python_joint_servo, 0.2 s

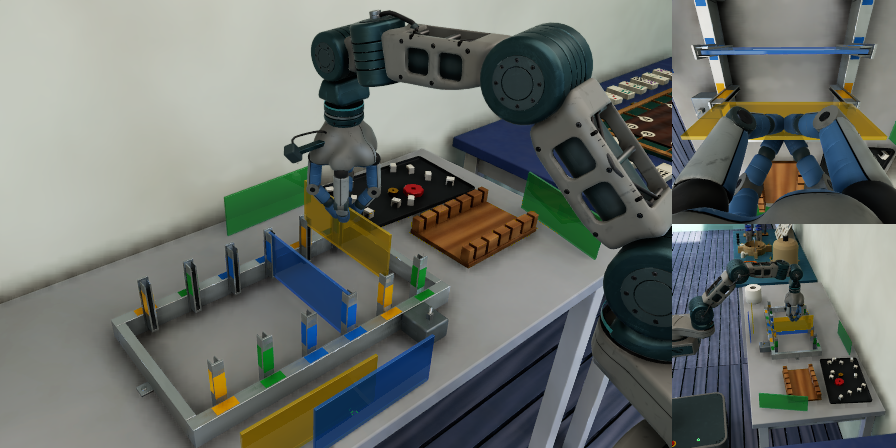R joints 26 -32 40 65 8 76 48, 686 -35 173, -1 -4 -100, 66 -75 2, 4, tips 0 -11 156, 11 0 156, 0 12 156, -12 0 157. Torso joints 584. Base. Camera 73 568 692, 61 -58 -54, -68 -73 2
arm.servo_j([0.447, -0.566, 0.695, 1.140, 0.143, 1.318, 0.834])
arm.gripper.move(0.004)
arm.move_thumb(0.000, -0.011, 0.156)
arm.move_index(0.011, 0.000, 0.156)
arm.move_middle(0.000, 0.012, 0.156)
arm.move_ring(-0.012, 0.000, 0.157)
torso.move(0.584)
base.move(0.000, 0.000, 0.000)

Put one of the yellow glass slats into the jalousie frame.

arm.servo_j([0.500, -0.629, 0.744, 1.170, 0.110, 1.239, 0.878])
arm.gripper.move(0.000)
arm.move_thumb(-0.001, 0.017, 0.137)
arm.move_index(-0.026, -0.001, 0.125)
arm.move_middle(-0.002, -0.028, 0.120)
arm.move_ring(0.032, -0.001, 0.117)
